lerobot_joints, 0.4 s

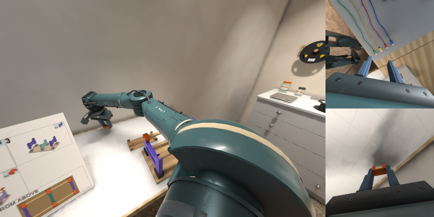R joints 89 29 -100 41 -96 80 -98, 645 -370 44, 9 -22 -97, 93 36 1, 34. L joints 134 74 -107 126 -65 103 -22, 319 300 227, 0 0 -100, 97 26 0, 45. Torso joints 313. Base. Head -60 29. Camera 75 -79 467, 44 -75 -49, -86 -50 0
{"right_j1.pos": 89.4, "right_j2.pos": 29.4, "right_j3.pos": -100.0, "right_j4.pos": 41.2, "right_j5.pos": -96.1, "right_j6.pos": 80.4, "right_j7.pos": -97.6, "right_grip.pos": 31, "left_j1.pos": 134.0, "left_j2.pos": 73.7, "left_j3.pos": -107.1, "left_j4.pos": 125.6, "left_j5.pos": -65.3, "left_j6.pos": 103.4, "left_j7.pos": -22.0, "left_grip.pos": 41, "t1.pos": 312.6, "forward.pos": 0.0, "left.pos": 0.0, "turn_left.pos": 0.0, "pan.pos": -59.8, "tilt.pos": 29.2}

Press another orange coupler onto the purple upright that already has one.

{"right_j1.pos": 97.5, "right_j2.pos": 46.0, "right_j3.pos": -100.5, "right_j4.pos": 73.7, "right_j5.pos": -93.5, "right_j6.pos": 87.4, "right_j7.pos": -72.8, "right_grip.pos": 0, "left_j1.pos": 134.0, "left_j2.pos": 73.7, "left_j3.pos": -107.1, "left_j4.pos": 125.6, "left_j5.pos": -65.4, "left_j6.pos": 103.4, "left_j7.pos": -21.9, "left_grip.pos": 41, "t1.pos": 312.9, "forward.pos": -0.1, "left.pos": 0.0, "turn_left.pos": 0.0, "pan.pos": -59.7, "tilt.pos": 29.2}
